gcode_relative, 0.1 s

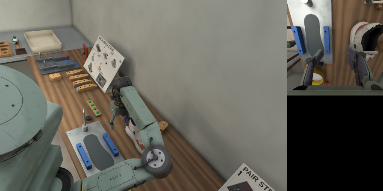R 371 419 170, 0 0 -100, 79 61 0, 71. Base. Camera 446 -283 916, 3 79 -61, 99 6 13

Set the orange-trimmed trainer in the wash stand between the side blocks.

G91 G1 X18.3 Y12.4 Z0.3 A-0.2 B-0.3 C0.1 S111.0
